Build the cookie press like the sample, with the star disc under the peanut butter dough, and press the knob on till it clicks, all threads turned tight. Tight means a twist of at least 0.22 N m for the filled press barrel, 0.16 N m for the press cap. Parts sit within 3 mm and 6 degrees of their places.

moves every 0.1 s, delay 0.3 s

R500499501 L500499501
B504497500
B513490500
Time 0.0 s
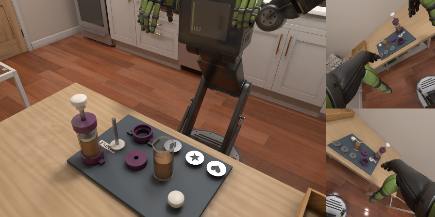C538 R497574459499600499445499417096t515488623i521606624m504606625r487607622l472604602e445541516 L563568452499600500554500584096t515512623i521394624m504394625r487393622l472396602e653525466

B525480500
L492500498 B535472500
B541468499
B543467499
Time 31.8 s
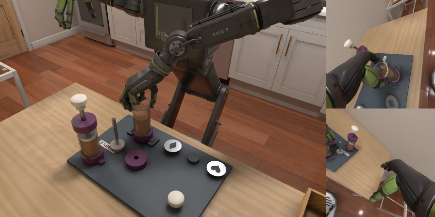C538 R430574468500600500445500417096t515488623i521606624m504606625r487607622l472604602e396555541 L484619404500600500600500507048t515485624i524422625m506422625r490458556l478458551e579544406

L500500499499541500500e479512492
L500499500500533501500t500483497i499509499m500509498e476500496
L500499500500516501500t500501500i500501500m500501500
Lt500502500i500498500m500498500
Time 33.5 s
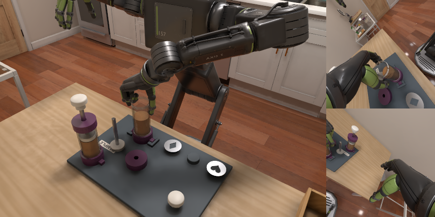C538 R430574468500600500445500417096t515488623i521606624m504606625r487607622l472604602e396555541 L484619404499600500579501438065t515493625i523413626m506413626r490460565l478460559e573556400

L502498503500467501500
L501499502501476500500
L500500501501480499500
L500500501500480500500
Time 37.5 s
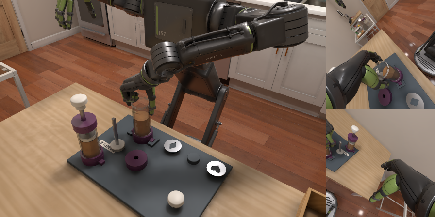C538 R430574468500600500445500417096t515488623i521606624m504606625r487607622l472604602e396555541 L484619404499600500578501437068t515494624i524411625m506412626r491460561l478460554e573556400

Lr500500502l500500502
hold
L501499501500497500500
L501499501500481500500l500499501
L501500501500465499500
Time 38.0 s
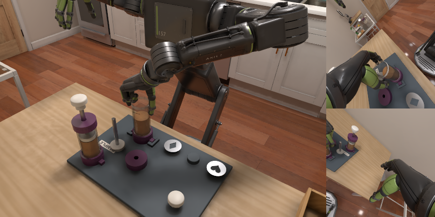C538 R430574468500600500445500417096t515488623i521606624m504606625r487607622l472604602e396555541 L484619404499600500578501437066t515494624i524413625m506413626r490459565l479462558e573556400

L502499502500460500500
L501499503500461500500
L501499502501467500500
L501499501501476500500e483463522
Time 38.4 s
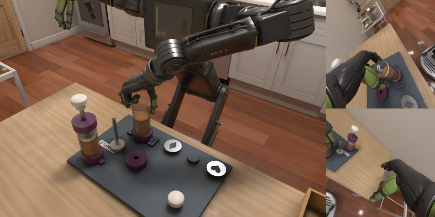C538 R430574468500600500445500417096t515488623i521606624m504606625r487607622l472604602e396555541 L484620404500600500592500462066t515494624i524413625m506413626r490460566l479461559e576551402

L501499502500480500500e490481513
L501500502500481499500e496494504
L501500502501480499500e498500500
L501500501501477500500e498505496
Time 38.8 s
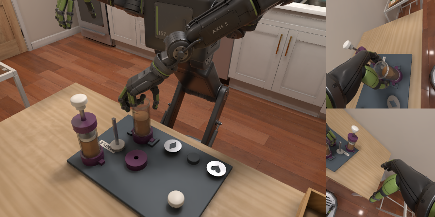C538 R430574468500600500445500417096t515488623i521606624m504606625r487607622l472604602e396555541 L484619404500600500600500510066t515494624i524413625m506413626r490460566l479461560e573532412

L501499501500474500500e498510492
L500498501499470500500t500495500i500506500m501505500e495515489
L499499500500464500500e486518487
L499499500500463500500i500506500m500505500e482523484
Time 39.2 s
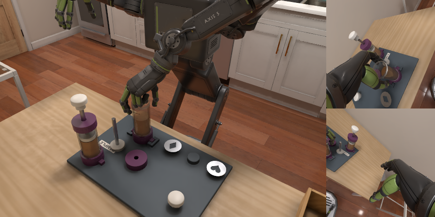C538 R430574468500600500445500417096t515488623i521606624m504606625r487607622l472604602e396555541 L484620404501600500592499540066t515494624i524413625m506413626r490460566l479461560e571531413

L500499500500477500500t500496500i500505500m500505500
Lt500496500i500505500m500506500e495506496
Lt500496500i500505500m500506500
Lt500499500i499501500m500501499
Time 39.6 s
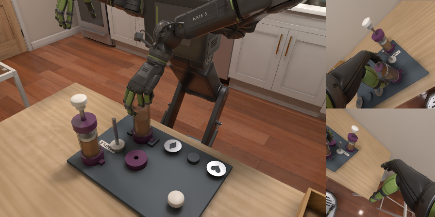C538 R430574468500600500445500417096t515488623i521606624m504606625r487607622l472604602e396555541 L483619404500600500560500580056t515489624i524419625m507418626r490460566l479461560e567539407

L502499501t501486498i499506499m500506498r500500499l500500499
Lt502474495i498511498m499511496r500500497l501500497
L502499501500512500500t502468493i498515498m499515496
L502499501500532500500i498516497r500500497l501500497
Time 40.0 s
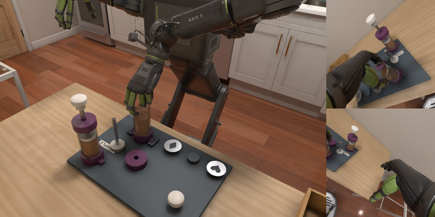C538 R430574468500600500445500417096t515488623i521606624m504606625r487607622l472604602e396555541 L483619404500600500555500584051t515488625i524422625m506422626r490460566l479461560e566541406

L503498501500541501500t501468493i499518497m500517496r500500497
L503499500500536501500t501469492l500500498e522501503
L502499500500531501500r500500497l500500498e509490507
L501499500500529501500
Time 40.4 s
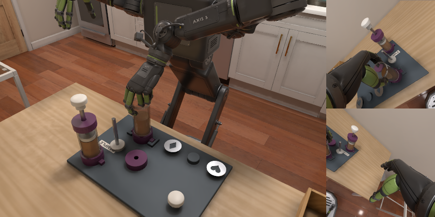C538 R430574468500600500445500417096t515488623i521606624m504606625r487607622l472604602e396555541 L483619404501600500572499569048t516485624i524422625m505422625r490460563l479461556e571542405

L500498499499528501500r500499497l500499498
L500498498499528501500
L501498498499529501500
L501497499499530501500t501468492r500499499l500499499
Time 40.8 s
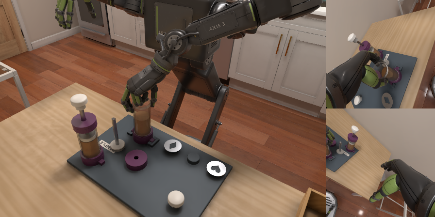C538 R430574468500600500445500417096t515488623i521606624m504606625r487607622l472604602e396555541 L484620405500600500597500525048t516485624i524423625m505422625r490460559l479461554e578542407

L501498499499534500500
L500499499499539500500e482514492
L500499500500536501500t500479496i498511498m500511497e477498497
L500498501500521501500t500495500i500503500m500503500
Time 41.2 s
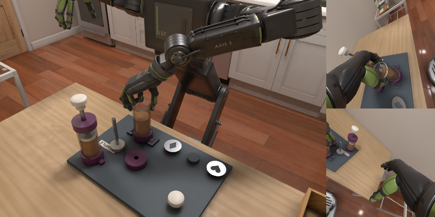C538 R430574468500600500445500417096t515488623i521606624m504606625r487607622l472604602e396555541 L484620404500600500598500481048t516485624i525423625m505423626r490459557l478459552e580553402

Lt500501500i500499500m500499500
Lt500503500i500496500m500496500
Lt500506500i500493500m500493500r500501501l500501501
Lt500508500i500490500m500490500r500501502l501502503
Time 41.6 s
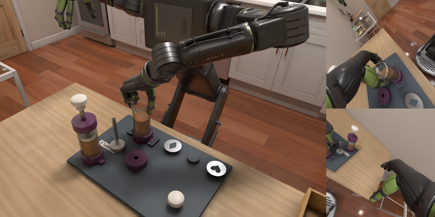C538 R430574468500600500445500417096t515488623i521606624m504606625r487607622l472604602e396555541 L484620404499600500579501439049t515486625i524423625m505422626r490458557l478459552e573556400

Lt500505500i499491500m501495500r500501506l501503503
Lt500501500i499497500l500501505
Li499502500l500500504
Li500503500r500500502
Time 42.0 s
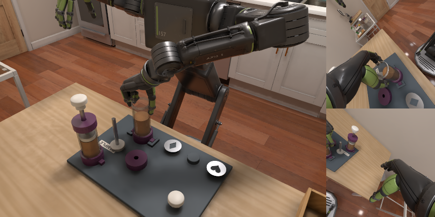C538 R430574468500600500445500417096t515488623i521606624m504606625r487607622l472604602e396555541 L484619404499600500579501438063t516493625i525414626m505415626r490459558l478460553e573556400

Lr500500502l501500502
Lr500500502
Lr500500502l500500501
L501499501500494500500
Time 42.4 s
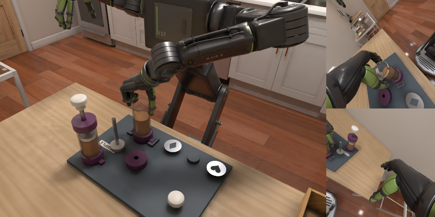C538 R430574468500600500445500417096t515488623i521606624m504606625r487607622l472604602e396555541 L484619404499600500579501438066t515494625i524413626m506413626r490460564l479461558e573556400

L501500501500476499500
L501499501500462500500
L501498502500466501500
L501498502501475500500
L501500501501480500500
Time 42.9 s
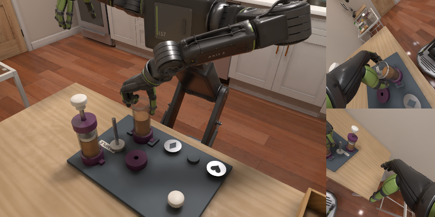C538 R430574468500600500445500417096t515488623i521606624m504606625r487607622l472604602e396555541 L484620404500600500588500452066t515494625i524413626m506413626r490460566l479461559e575553401

L500500501500482500500
L501500502500482499500
L502499502500482499500e488477514
L502499502500482500500e497493505
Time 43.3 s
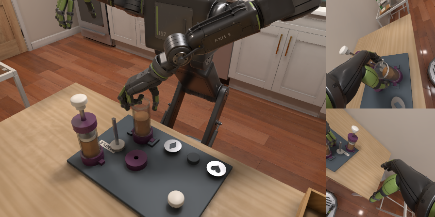C538 R430574468500600500445500417096t515488623i521606624m504606625r487607622l472604602e396555541 L484619404499600500600501493066t515494625i524413626m506413626r490460566l479461559e576540407

L501499502501481500500e499500500
L501500501501480499500e498502498
L500500501500480500500e498505496
L500499501500480500500e499508494
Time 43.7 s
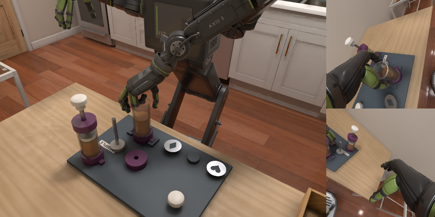C538 R430574468500600500445500417096t515488623i521606624m504606625r487607622l472604602e396555541 L484619404500600499598500520066t515494625i524413626m506413626r490460566l479461559e572530413

L500499501500474500500t500496500i500504500m500505500e496513490
L500499501500464500500e487519486
L500499500500461500500t499496500i500504500m500505500e481524484
L500499500500477500500t499496500i500505500m500506500e487517489
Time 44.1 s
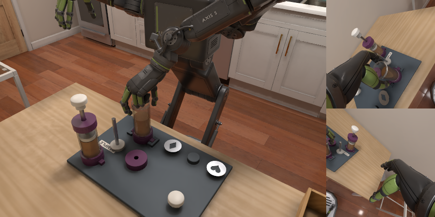C538 R430574468500600500445500417096t515488623i521606624m504606625r487607622l472604602e396555541 L484620404500600500587500549066t515494625i524413626m506413626r490460566l479461559e571533412

L501499500499493500500t500496500i500505500m500506500
Lt500496500i500505500m500506499
Lt500501500i500505500m500501499
Lt500498500i500501500m500503499
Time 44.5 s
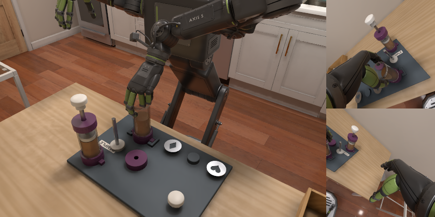C538 R430574468500600500445500417096t515488623i521606624m504606625r487607622l472604602e396555541 L483619404500600500556500583055t515489625i524418626m506419626r490460566l479461559e566541406

Lt501484498i499506499m500508498r500500498l500499498
L501500501501507500500t502472495i499511498m499513497r500500497l501500497
L501500501501526500500t502468492i499515497m499516495l501499497
L502499501500539500500t502470493m500517495r500500497l501499497
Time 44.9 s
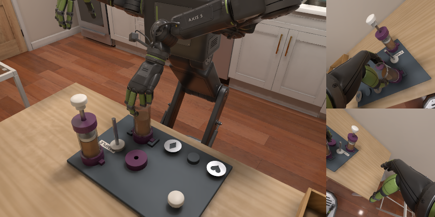C538 R430574468500600500445500417096t515488623i521606624m504606625r487607622l472604602e396555541 L483619404500600499555501583052t515489625i524422626m506422625r490460566l479461559e566541406

L503498501500537501500t502468492i498518497m500519495r500500497e524503502
L503498500500533501500l500500498e513491507
L501498499499532501500r499500497l500500498
L500498499499530501500
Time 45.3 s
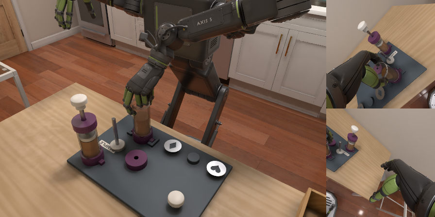C538 R430574468500600500445500417096t515488623i521606624m504606625r487607622l472604602e396555541 L483620404501600500580500560048t516485624i524422625m506422625r491460562l479460556e573543405

L500498499500528501500r500499497l500499498
L501497498499529501500
L501498499499532501500
L501498500499535500500t500467492i498516497m500517495r499499499l500499499
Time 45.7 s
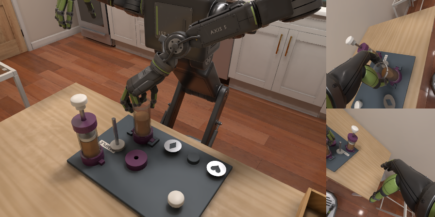C538 R430574468500600500445500417096t515488623i521606624m504606625r487607622l472604602e396555541 L484620404500600500599500516048t516486625i524423626m506423626r490460559l479460553e578543406

L500499500499538500500e483515492
L500499500499540500500e472499496
L500499500499535500500t500480496i499510498m500511497e472492499
L500498500500519501500t500497500i500502500m500502500
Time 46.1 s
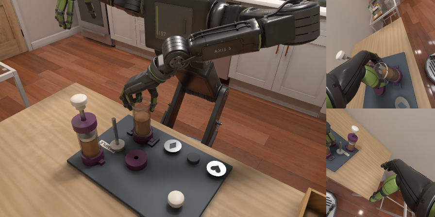C538 R430574468500600500445500417096t515488623i521606624m504606625r487607622l472604602e396555541 L484620404500600500595500469048t516486625i524423626m506423626r490459557l478459552e579556401

Lt500502500i500498500m500498500
Lt500503500i500496500m500496500
Lt500506500i500492500m500492500r500501502l500501501
Lt500507499i500490499m500491499r501502503l500502503
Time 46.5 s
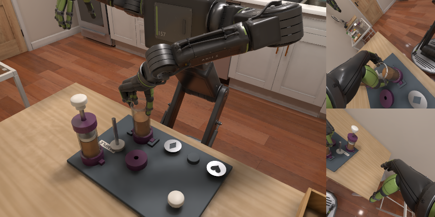C538 R430574468500600500445500417096t515488623i521606624m504606625r487607622l472604602e396555541 L484620404499600500571501429049t516487624i524423626m505423626r490458557l478458551e570556400

Lt499504499i500492499m501494499r500501506l501502505
Lt499500500i500498500r500500504l500501504
Lr500500502l500500503
Li500502500m500501500r500500502
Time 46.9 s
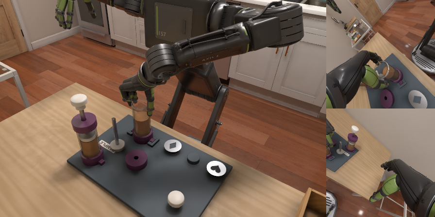C538 R430574468500600500445500417096t515488623i521606624m504606625r487607622l472604602e396555541 L484619404499600500570501429064t516493624i524414625m506415626r490460558l478459553e570556400

Lr500500502l501500502
Li500501500r500500502
Lr500500502
L501500501500493500500r500500502l500500501
L502500501500475500500l500501501
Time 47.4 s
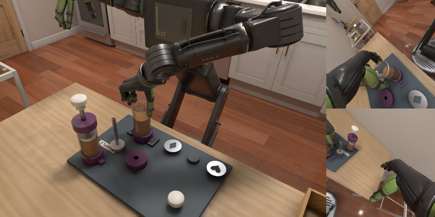C538 R430574468500600500445500417096t515488623i521606624m504606625r487607622l472604602e396555541 L484619404499600500570501429066t515494624i524413625m506413625r490460564l478460558e570556400

L503499501500460499500
L502498502500455500500e510458520
L501499503500458500500
L501499502501469500500
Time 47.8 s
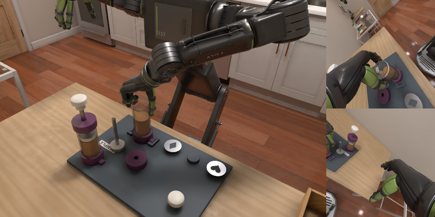C538 R430574468500600500445500417096t515488623i521606624m504606625r487607622l472604602e396555541 L484620403500600500586500449065t515494624i524413625m506413625r490460566l478461559e573553401

L500499501500479500500e490473516
L500500501500483500500e495488508
L501500501501483500500
L502499502501482500500e500498501
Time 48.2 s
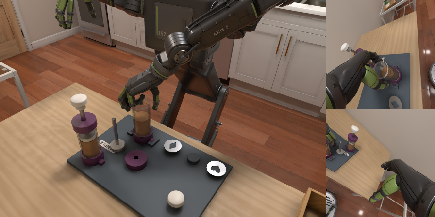C538 R430574468500600500445500417096t515488623i521606624m504606625r487607622l472604602e396555541 L484620404500600500600500502065t515494624i524413625m506413625r490460566l478461560e573534411

L502499503500480500500e500502498
L501500501500477500500e500507495
L500499500500476500500e499513491
L499499500500473500500t500495500i500506500m500505500e496517487
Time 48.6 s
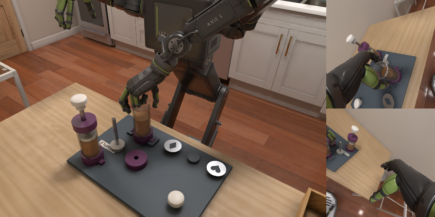C538 R430574468500600500445500417096t515488623i521606624m504606625r487607622l472604602e396555541 L484620404500600500596500528065t515494624i524413625m506413625r490460566l478461560e571530413

L499499500500464500500e487521485
L500499500500462500500t500495500i500505500m500505500e480520487
L501499501500477500500t500496500i500505500m500505500
Lt500496500i500505500m500505500e495505497
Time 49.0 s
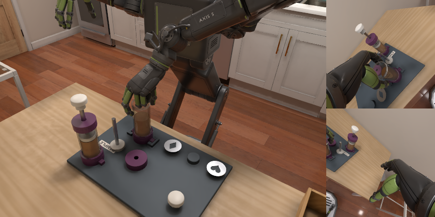C538 R430574468500600500445500417096t515488623i521606624m504606625r487607622l472604602e396555541 L484620404500600500577500564060t515491624i524417625m506416625r490460566l478461560e571535410

Lt500501500i500505500m500505500
Lt501492499m500503499r500500499
L502499501500506500500t502479497i499508499m500508498r500500497l501499498
L502499501500524500500t503468493i498513497m500513496
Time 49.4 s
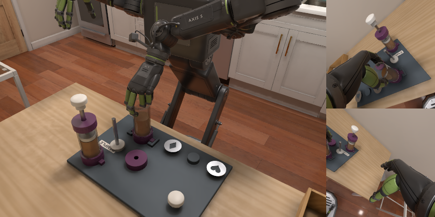C538 R430574468500600500445500417096t515488623i521606624m504606625r487607622l472604602e396555541 L483620404500600500555501583052t515488624i524422625m506421625r490460566l478461560e566541406

L502499501500538500500t502469493i498515497m500514496r500500497l501500497
L502498500500539501500t502468492i498518496m499517495r500500497l500500498
L502498500500535501500i499518497r500500497l500500498e517501502
L501498499499532501500t501468492r500500497l500500498
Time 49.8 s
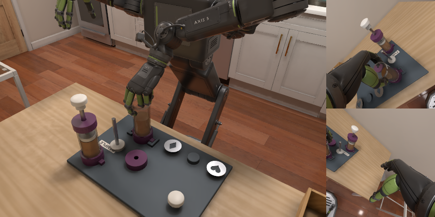C538 R430574468500600500445500417096t515488623i521606624m504606625r487607622l472604602e396555541 L484620404500600500574500568048t516485624i524422625m506422625r490460563l479460558e570542405

L500498499499531501500r500500497l501499498
L500498499500530501500
L501497498499530501500i498517497m500516496r500499498l500499498
L501497499499532501500
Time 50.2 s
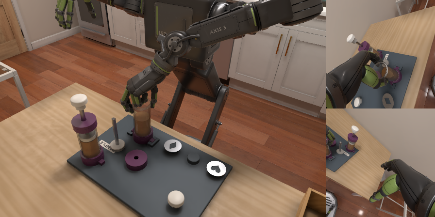C538 R430574468500600500445500417096t515488623i521606624m504606625r487607622l472604602e396555541 L484620404500600499598500521048t516485624i524423625m506422625r490460560l479460555e578544406

L500498499499535501500e492523491
L500499499499538500500r500499499l500499498e481509494
L500499500499541500500e471498496
L500499501500534500500t500482497i499509499m500509498l500500499e473494498
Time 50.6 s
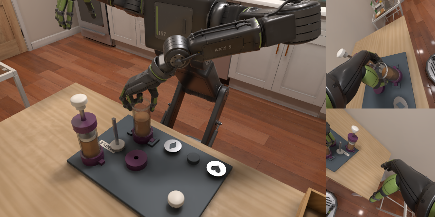C538 R430574468500600500445500417096t515488623i521606624m504606625r487607622l472604602e396555541 L484620404500600500597500474048t515485624i524423625m506422625r490459558l479459552e580554402

L500499501500517501500t500498500i500501500m500501500r500501501l500501501
Lt500502500i500498500m500498500
Lt500503500i500496500m500496500
L502498500t500508500i500491500m500491500r500500502l501500502
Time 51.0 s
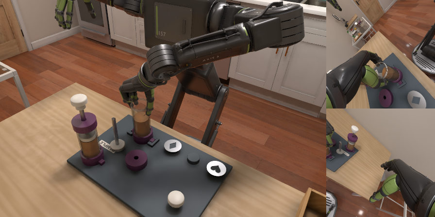C538 R430574468500600500445500417096t515488623i521606624m504606625r487607622l472604602e396555541 L484620404500600500571501430049t515486624i524422626m506422626r490459557l478459551e570556400

Lt499508500i500490500r500501503l500500503
Lt499504500m500496500r499499504l500501503
Li500499500r500500504l501502503
Lt500499500i500502500r500500504l501502503
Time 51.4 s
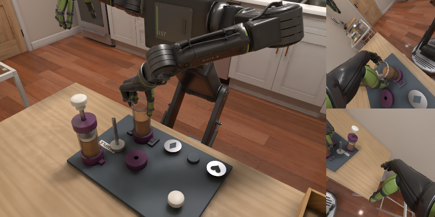C538 R430574468500600500445500417096t515488623i521606624m504606625r487607622l472604602e396555541 L484620404499600500570501429063t516492625i524415626m506415626r491460559l478459553e570556400

Lt500499500i500503500r500500502
Lt500499500r500500502l500500502
Lr500500502
hold
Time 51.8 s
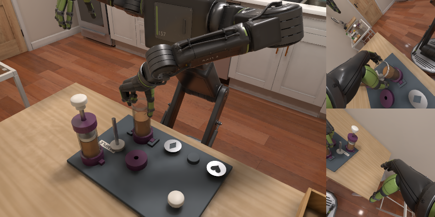C538 R430574468500600500445500417096t515488623i521606624m504606625r487607622l472604602e396555541 L484620403499600500570501429067t515494624i524412626m506413626r490460564l479462558e570556400

L501500501500491500500l500500501
L501500501500473499500
L502499502500459499500
L502499503500454500500e509456521
L501499503501459501500
L500498502501471501500
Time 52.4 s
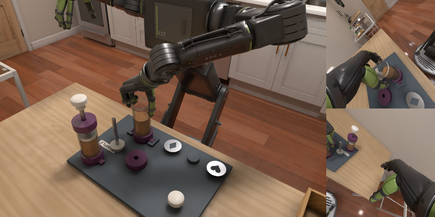C538 R430574468500600500445500417096t515488623i521606624m504606625r487607622l472604602e396555541 L484620403500600500582500443066t515494624i524413626m506413626r490460566l479461559e573553401

L500499501500479500500e488473517
L501500501500482499500e495488508
L502500502501483500500e499496502
L501499502501482500500e499499501
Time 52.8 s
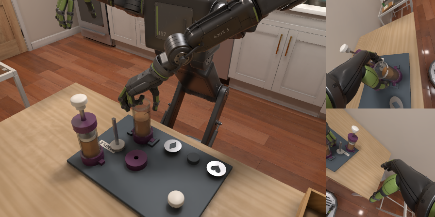C538 R430574468500600500445500417096t515488623i521606624m504606625r487607622l472604602e396555541 L484620404500600500600500498066t515494624i524413626m506413626r490460566l479461559e573534411

L501499502500480499500e498501499
L501499502500477499500e499507495
L500498500500475501500e500513490
L499500500500472500500t500495500i500504500m501505500e496519486
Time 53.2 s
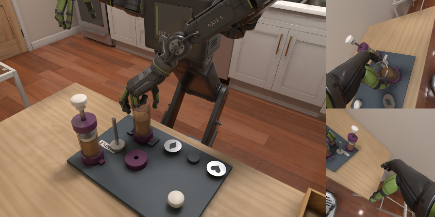C538 R430574468500600500445500417096t515488623i521606624m504606625r487607622l472604602e396555541 L484620404500600500597500526066t515494624i524413626m506413626r490460566l479461559e572531413

L499500500500464500500e485522485
L500499500500464500500i500505500m500505500e480519488
L501498501499479500500t500496500i500505500m500506500
Lt500496500i500505500m500506500
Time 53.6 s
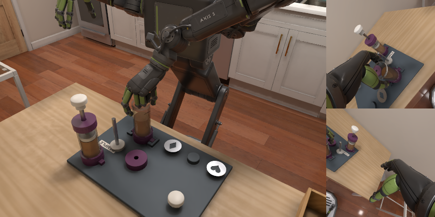C538 R430574468500600500445500417096t515488623i521606624m504606625r487607622l472604602e396555541 L484620405500600500580500560064t515493624i524414626m506414626r490460566l479461559e571536409

L502499501500499500500t500496500i500505500m500502500
Lt500501500i500505500m500500499
Lt500491499i499504499m500506498r500500499
L501500500500507500500t501479497i499509499m500512497r500500497l501499498e507506497
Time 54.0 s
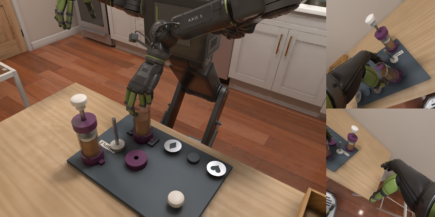C538 R430574468500600500445500417096t515488623i521606624m504606625r487607622l472604602e396555541 L483620404500600499556501583052t515488625i524421626m507420626r490460566l479461559e565540406

L501500500500524500500t503467493i498514497m499516496
L502499500500536500500i498515497r500500497l501499497
L503498500500539501500t502468492i498517497m500518496r500500497
L502498500500536501500r500500497l500500498e518502502
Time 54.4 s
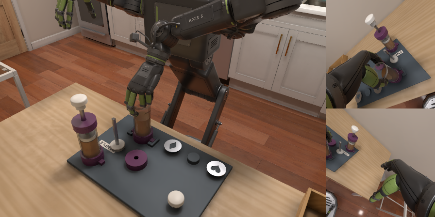C538 R430574468500600500445500417096t515488623i521606624m504606625r487607622l472604602e396555541 L483620404500600499559501581049t515486624i524423625m506421625r490460565l479461559e567541406

L501498499500529501500t501468492r500500497l500500498
L500498499499522501500
L500498499499519501500r500500497l500499498
L501498499500518501500
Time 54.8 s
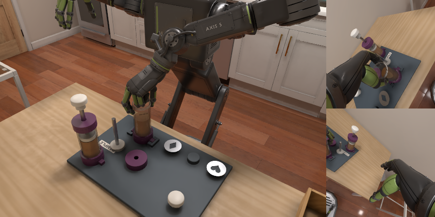C538 R430574468500600500445500417096t515488623i521606624m504606625r487607622l472604602e396555541 L484620404500600500593500538048t516485624i524423625m506422625r490460561l479460556e577544406

L501498499500518501500t500468492r499499498l500499498
L501498500499519501500e501513495
L501498500499519500500e497507497
L500499500499518500500r500499499l500499499e494502498
